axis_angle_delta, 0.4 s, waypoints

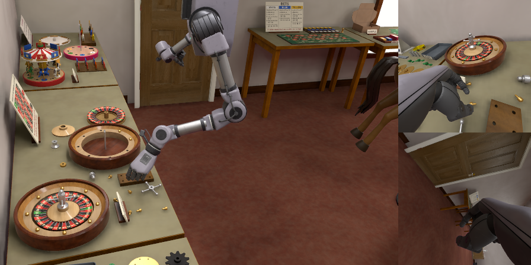R 38 -718 189, -67 -6 -74, -16 -96 22, 10, tips 15 29 124, 22 64 126, 5 44 74, -11 40 66, -27 38 59. L 314 366 84, 25 -22 -94, -53 -85 6, 12, tips 15 -27 124, 22 -65 125, 5 -43 74, -11 -40 66, -27 -38 59. Base. Camera 262 1676 1078, -13 -85 -50, -99 11 9

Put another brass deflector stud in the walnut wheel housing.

right position: 0.0 0.0 0.0; gripper: 1.0; thumb: 0.0 0.0 0.0; index: 0.1 0.0 0.0; middle: 0.0 0.0 0.0; ring: 0.0 0.0 0.0; little: 0.0 0.0 0.0
left position: 0.1 0.3 -4.5; rotation: -0.54 -0.70 0.47 0.3; gripper: 1.2; thumb: 0.0 0.0 0.0; index: 0.0 0.0 0.0; middle: 0.0 0.0 0.0; ring: 0.0 0.0 0.0; little: 0.0 0.0 0.0
base: 0.0 0.0 0.0
